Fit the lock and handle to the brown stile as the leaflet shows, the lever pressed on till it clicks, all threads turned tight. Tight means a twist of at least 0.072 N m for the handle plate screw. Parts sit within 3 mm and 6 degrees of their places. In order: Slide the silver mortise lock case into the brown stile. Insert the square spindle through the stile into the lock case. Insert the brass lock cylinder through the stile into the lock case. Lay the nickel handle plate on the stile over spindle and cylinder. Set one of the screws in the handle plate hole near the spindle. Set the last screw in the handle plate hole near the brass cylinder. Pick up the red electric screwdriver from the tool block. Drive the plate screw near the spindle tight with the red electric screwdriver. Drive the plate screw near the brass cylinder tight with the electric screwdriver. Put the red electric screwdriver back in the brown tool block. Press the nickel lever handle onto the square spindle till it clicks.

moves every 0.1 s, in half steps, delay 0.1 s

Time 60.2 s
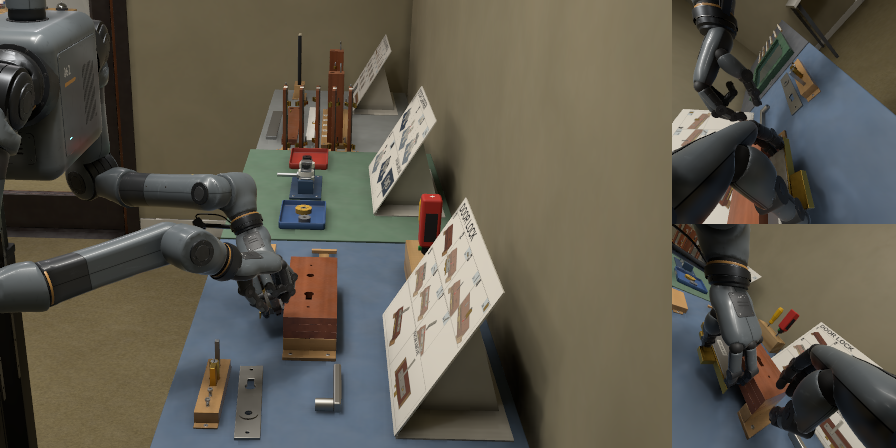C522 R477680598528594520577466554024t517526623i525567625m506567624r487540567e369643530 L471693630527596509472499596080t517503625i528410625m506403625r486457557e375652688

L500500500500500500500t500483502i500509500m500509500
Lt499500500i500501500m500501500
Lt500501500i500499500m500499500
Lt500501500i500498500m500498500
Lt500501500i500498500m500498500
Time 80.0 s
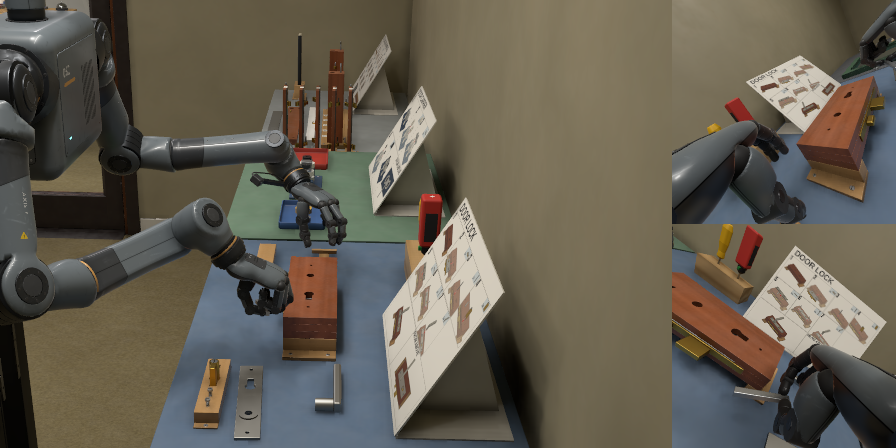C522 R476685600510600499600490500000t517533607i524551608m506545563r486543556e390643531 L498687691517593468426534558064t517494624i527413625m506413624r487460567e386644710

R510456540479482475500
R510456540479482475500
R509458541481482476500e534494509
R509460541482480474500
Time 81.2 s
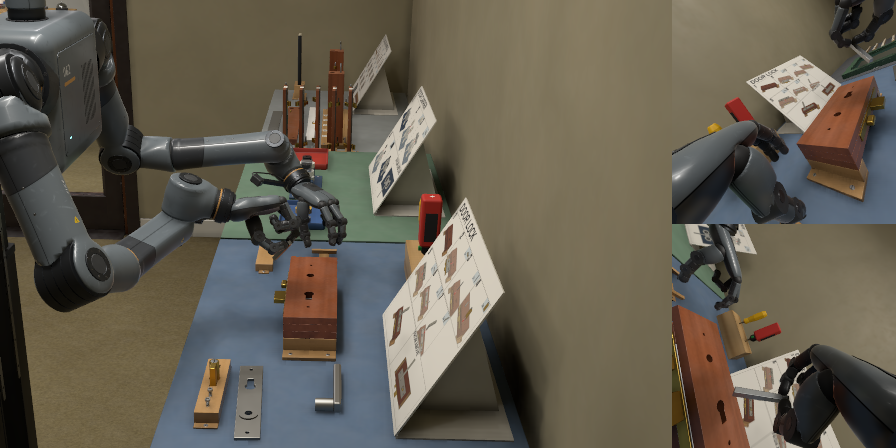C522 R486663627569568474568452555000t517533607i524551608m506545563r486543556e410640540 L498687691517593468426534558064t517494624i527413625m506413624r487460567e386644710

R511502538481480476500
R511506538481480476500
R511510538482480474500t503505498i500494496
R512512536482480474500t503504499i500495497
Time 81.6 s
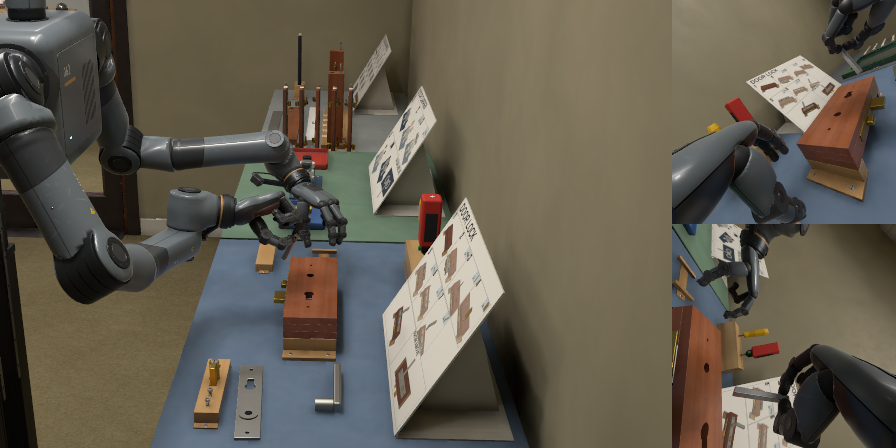C522 R489663634582552476552450569000t517533607i524551608m506545563r486543556e416638543 L498687691517593468426534558064t517494624i527413625m506413624r487460567e386644710

R512514536481480476500t503505498i500494496
R512514536481480476500t502507498i500493496
R512516536481482476500t502508497i500492495
R512516536481482476500t502509496
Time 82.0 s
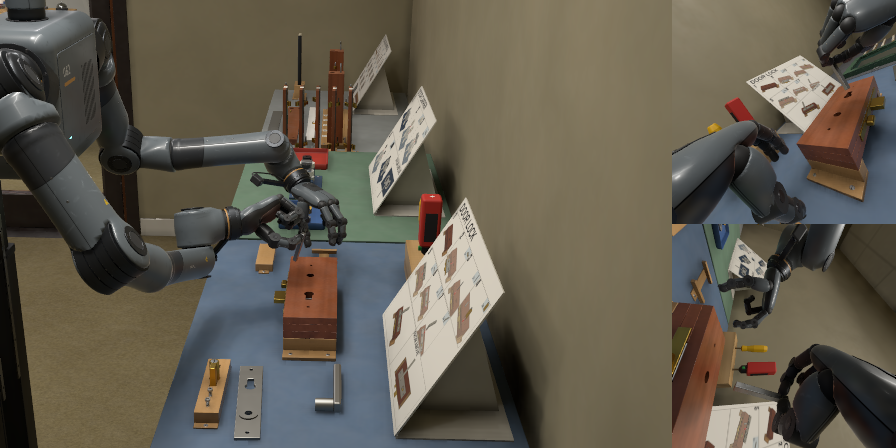C522 R492666643593532482531454583000t518532608i524551608m506545563r486543556e422635548 L498687691517593468426534558064t517494624i527413625m506413624r487460567e386644710

R513516534482482479500t502508497
R509526525487486486500t502509496i500491494
R504536514491490491500t502510496i499491493
R502524505t502509496i500491494
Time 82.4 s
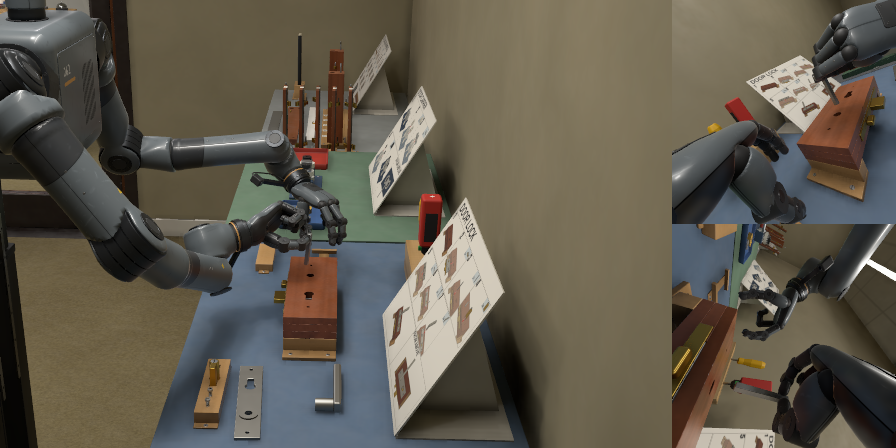C522 R495671650598516491514461591000t518533608i524550608m506545563r486543556e426633554 L498687691517593468426534558064t517494624i527413625m506413624r487460567e386644710

Rt502510496i499491493
Rt502509496i499491494
Rt502505498i500494496
Rt502504499i500495497
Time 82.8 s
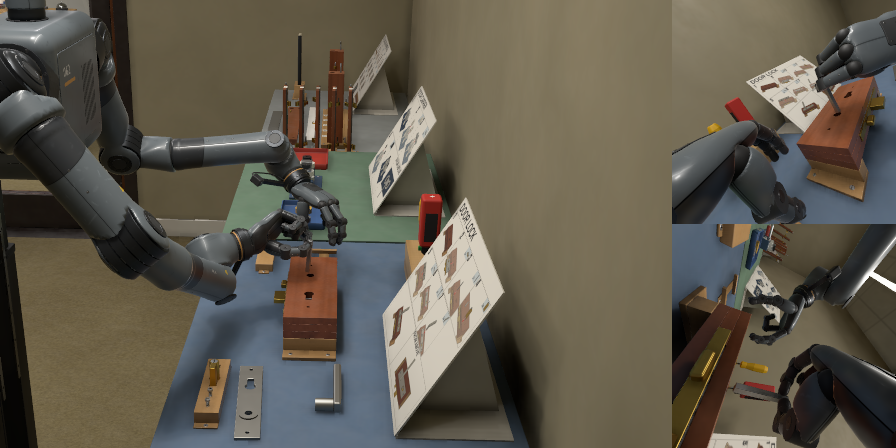C522 R495672650598516492514461591000t517533607i524550608m506545563r486543556e426633554 L498687691517593468426534558064t517494624i527413625m506413624r487460567e386644710

hold
R500500500499494497500
R498502499497484494500t501505498e523478487
R499504497495476493500
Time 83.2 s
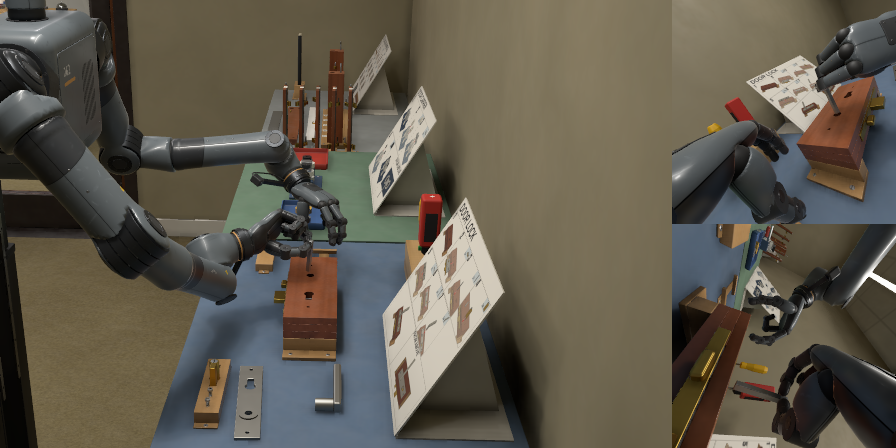C522 R495672650599514495510462592000t518532608i524550608m506545563r486543556e428631553 L498687691517593468426534558064t517494624i527413625m506413624r487460567e386644710

R500504496495472493500
R500502496495472493500t501507497i500494496
R501502498495472493500t501508496i499493495
R501502498496480495500t501509496i499492494
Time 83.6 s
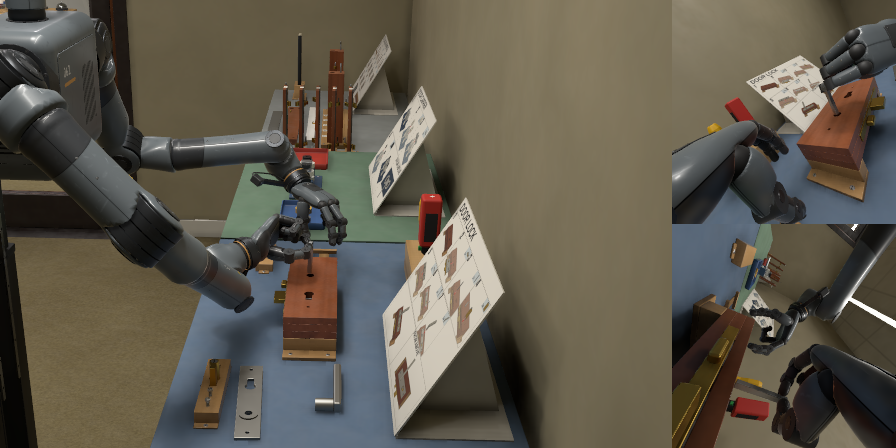C522 R495672651598507518486466593000t518532608i524550608m506545563r486543556e435624550 L498687691517593468426534558064t517494624i527413625m506413624r487460567e386644710

R500502500498490499500t501510496i499491494
Rt501506497i500494496
Rt501505498i500496497
hold
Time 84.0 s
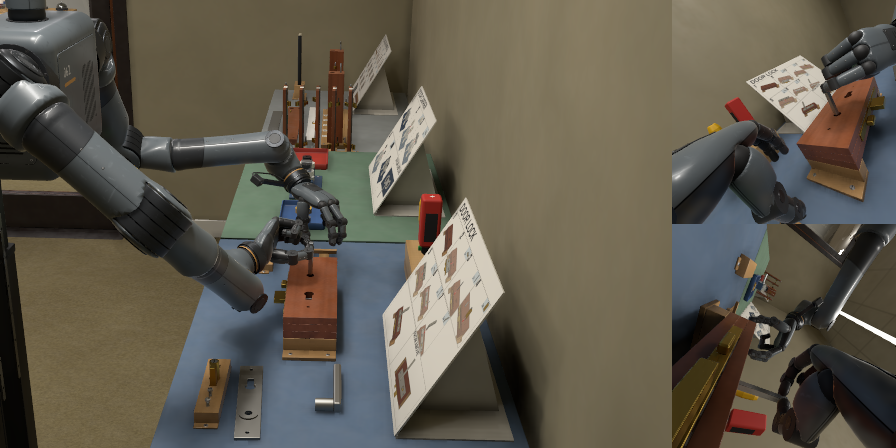C522 R495673651597507522481467592000t518532608i524550608m506545563r486543556e436622549 L498687691517593468426534558064t517494624i527413625m506413624r487460567e386644710

hold
R498498499499490497500
R499500497496478495500
R500500496493472496500i500495497
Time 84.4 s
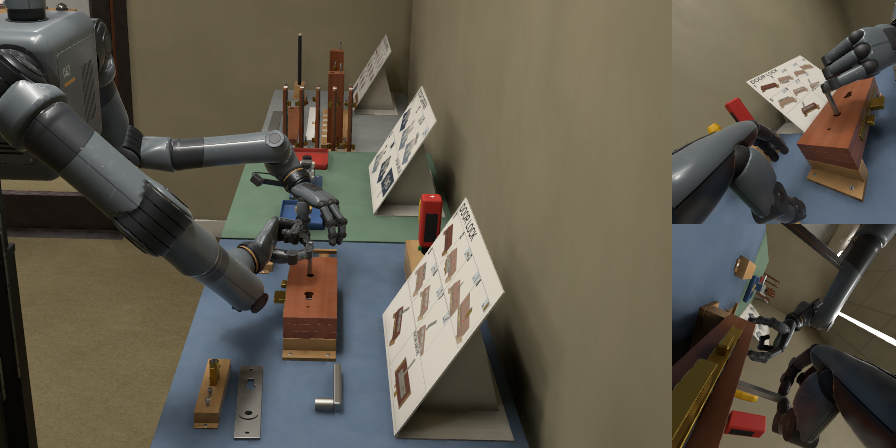C522 R495672651596506527476467591000t518532608i524551608m506545563r486543556e438619549 L498687691517593468426534558064t517494624i527413625m506413624r487460567e386644710

R500500496494472499500
R499500497494472499500t501506498i500494496
R502500496495474497500t501505498i500495496
R501500498496484498500t501506498i500494496
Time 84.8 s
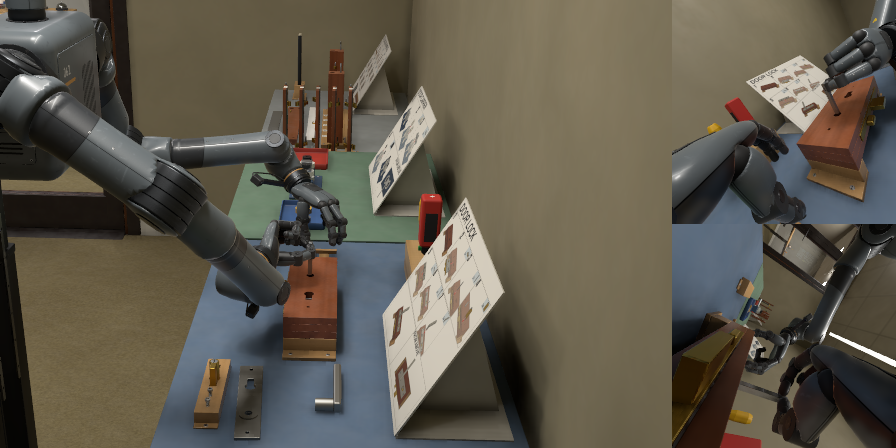C522 R494672651587505549454473585000t518532608i524551608m506545563r486543556e444611550 L498687691517593468426534558064t517494624i527413625m506413624r487460567e386644710

R500500500t501505498i500495496
Rt501504498i500495497
hold
R500502500
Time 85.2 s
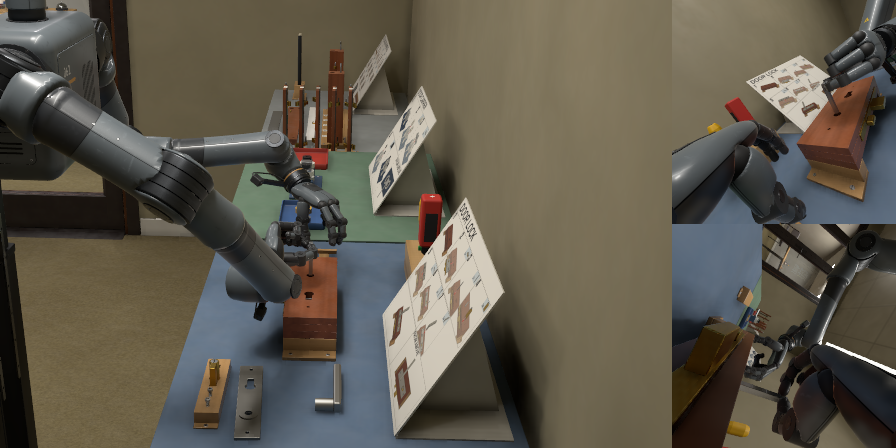C522 R494672651586505551452473584000t518532608i524551608m506545563r486543556e444610551 L498687691517593468426534558064t517494624i527413625m506413624r487460567e386644710

R499508502
R498514504500498500500
R499518502
R500518500500498500500
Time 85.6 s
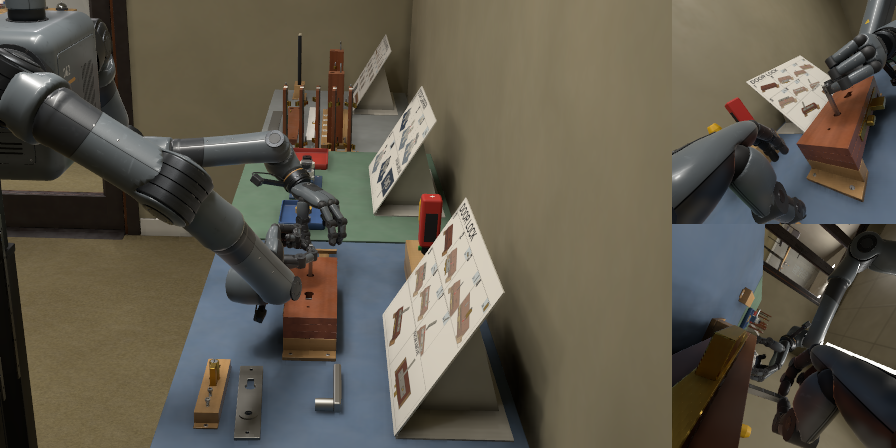C522 R494675652585505552451473583000t518532608i524550608m506545563r486543556e444611552 L498687691517593468426534558064t517494624i527413625m506413624r487460567e386644710

R500512500
R500508500
R500508500
R500510500t501505498
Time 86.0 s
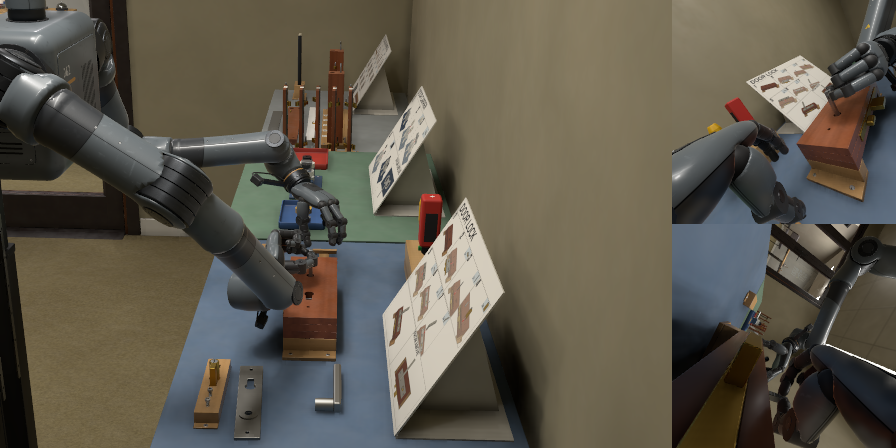C522 R494677652585505552451473583000t517532608i524550608m506545563r486543556e443613554 L498687691517593468426534558064t517494624i527413625m506413624r487460567e386644710

Rt502506498i500494496
Rt502507497i499493495
Rt503508496i500492494
Rt503509496i499491494
Rt503511496i499490493
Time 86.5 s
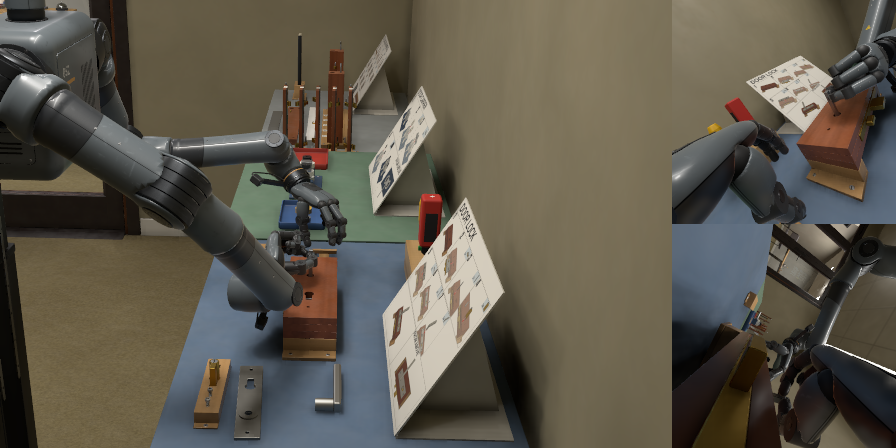C522 R494678652585505552451473583000t516532608i524550608m506545563r486543556e443613554 L498687691517593468426534558064t517494624i527413625m506413624r487460567e386644710

R500500496
R500496496
R501494498t503508496i499491494
Rt503505498i500494496
Rt503504498i500495496
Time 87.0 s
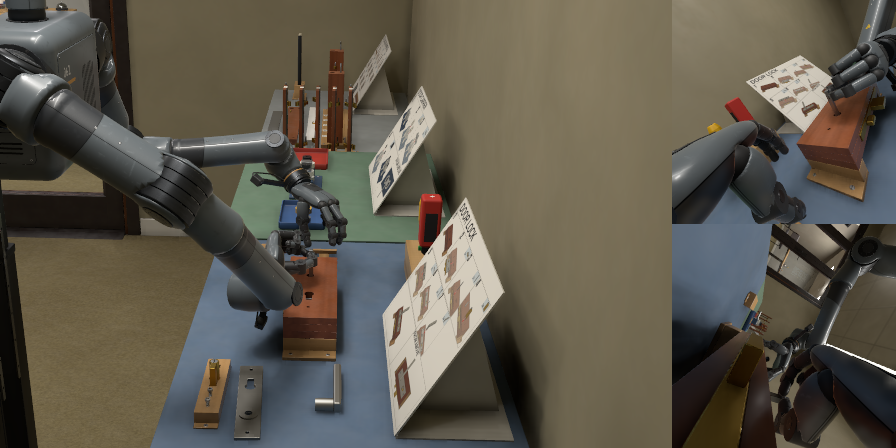C522 R494677652585505552451473583000t516533608i524550609m506545563r486543556e443612553 L498687691517593468426534558064t517494624i527413625m506413624r487460567e386644710

hold
L502498496500502500500
L513486475502512501500
L526472453504522502500
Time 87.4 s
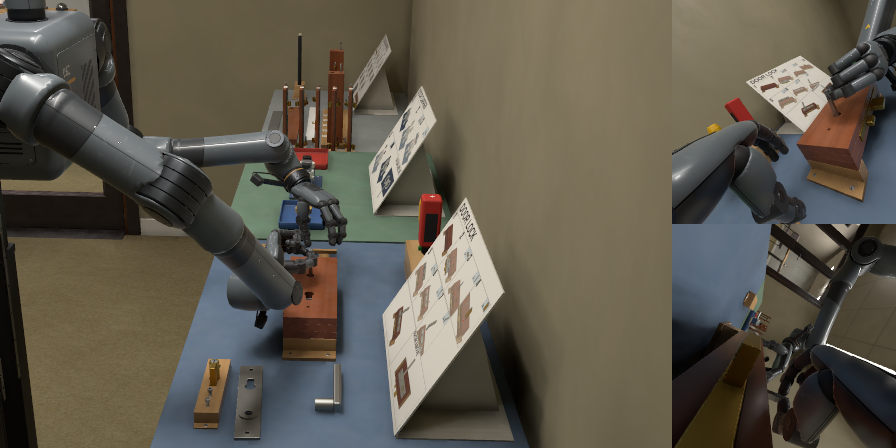C522 R494677652585505552451473583000t517532608i524550608m506545563r486543556e443612553 L499687690517593468427534559064t517494624i527413625m506413624r487460567e389644710

L536464438505530503500
L540462431504534505500
L539466428503536504500
R500500500 L539474428503536504500
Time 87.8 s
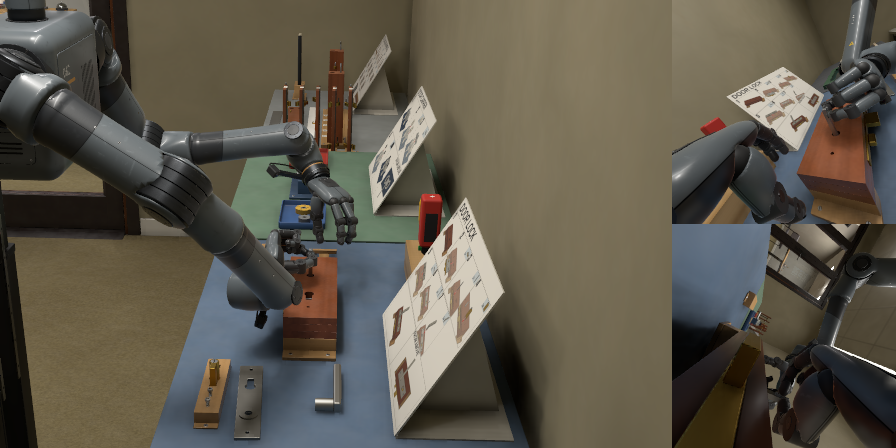C522 R494677652585505552451473583000t517532608i524550608m506545563r486543556e443612553 L506679676507594468442530576064t517494624i527413625m506413624r487460567e405639709

L540488426504536505500
R500500500 L540500426505536503500
L538510425504534502500
L537516427504534502500
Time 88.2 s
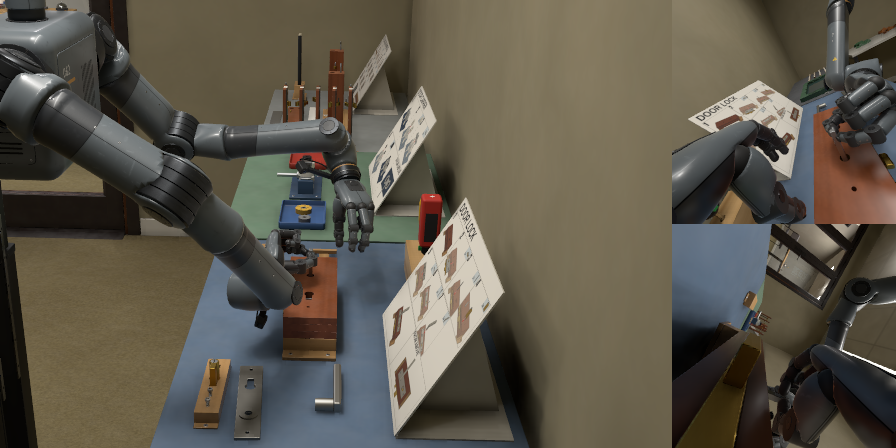C522 R494677652585505552451473583000t517532608i524550608m506545563r486543556e443612553 L516678658494595471467526591064t517494624i527413625m506413624r487460567e426631700

L533518438504530502500
L528516449504524502500
L516510466504516502500
L505504487
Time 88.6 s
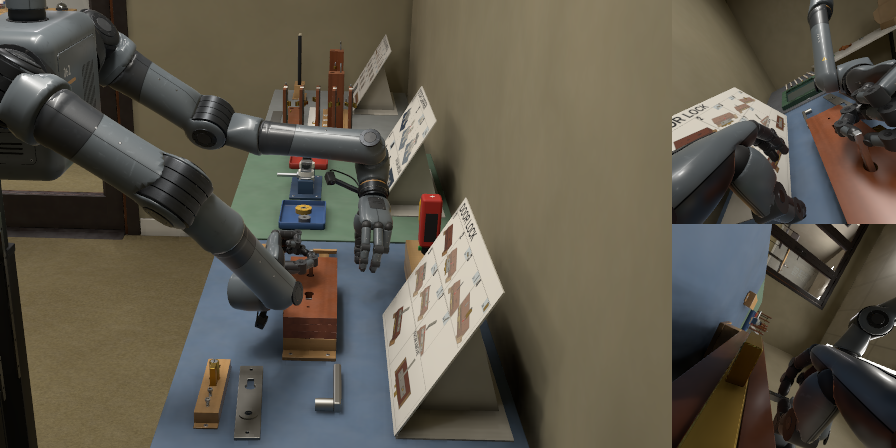C522 R494677652585505552451473583000t517532608i524550608m506545563r486543556e443612553 L521681646487596475485523596064t517494624i527413625m506413624r487460567e443617685

hold
L498500504500500500500
hold
L501500498
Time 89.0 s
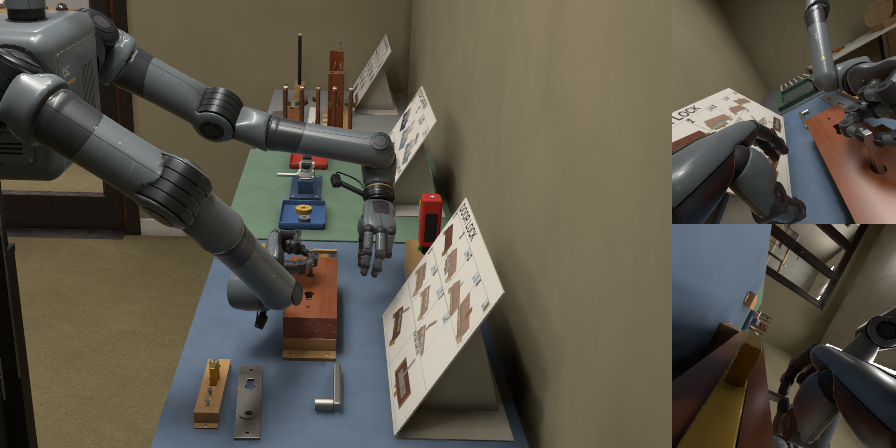C522 R494677652585505552451473583000t517532608i524550608m506545563r486543556e443612553 L521682646487596475486523596064t517494624i527413625m506413624r487460567e443616685

hold
hold
hold
R499500502495500497500 L500500500
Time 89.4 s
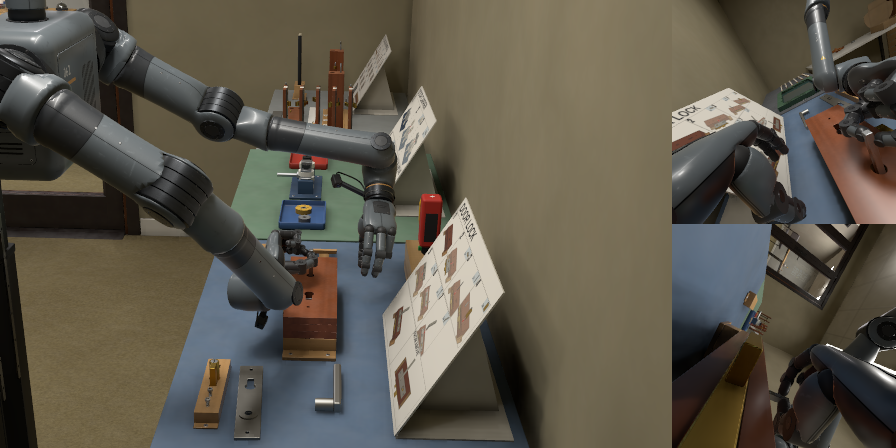C522 R494677652585505552451473583000t517532608i524550608m506545563r486543556e443612553 L521682646487596475486523596064t517494624i527413625m506413624r487460567e444616684

R498502504492498493500 L500500500
R498500504494498494500
L499500502
hold
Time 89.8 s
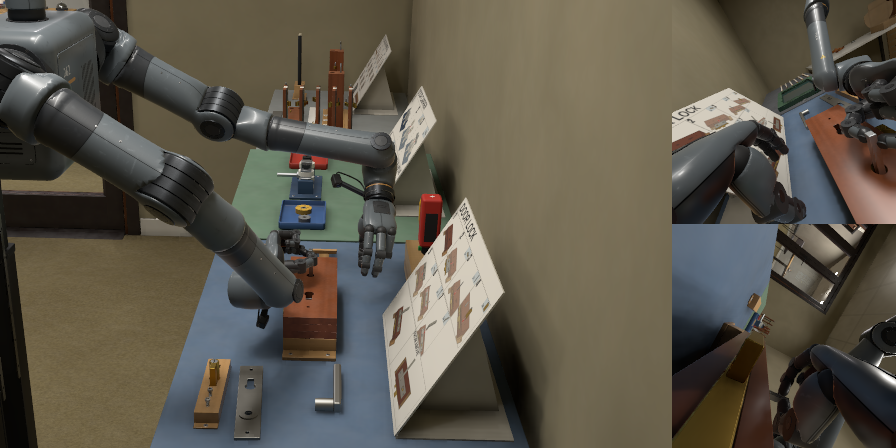C522 R494677653585505553449479583000t517532608i524550608m506545563r486543556e444611554 L521682646487596475486523596064t517494624i527413625m506413624r487460567e444616684

hold
R500502500
R501504498
R498504499
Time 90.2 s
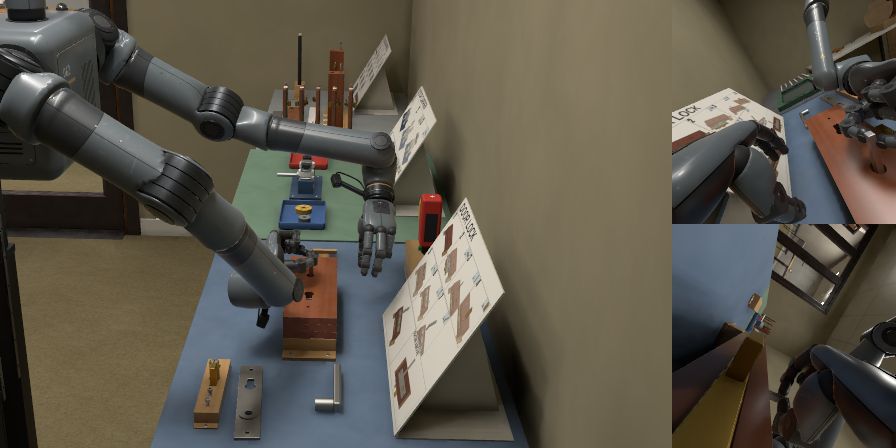C522 R494677652585505553449478583000t517532608i524551608m506545563r486543556e444612554 L521682646487596475485523596064t517494624i527413625m506413624r487460567e444616684

R498504499
R500506500
R500508500t502506498i500494496
Rt502508497i500493495
